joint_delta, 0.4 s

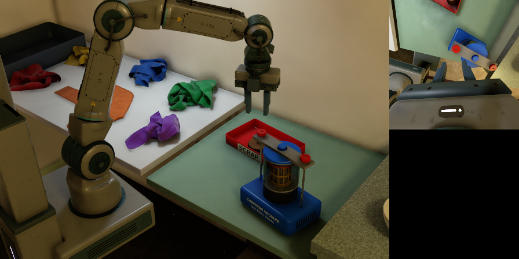R joints 0 16 -41 93 10 75 109, 451 -270 1103, 0 -1 -100, 46 -89 1, 37. Torso joints 470. Base. Camera -426 -1059 1792, 54 65 -54, 75 -66 -5

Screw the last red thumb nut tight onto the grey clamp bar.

R499490498490493518503500 B500500500
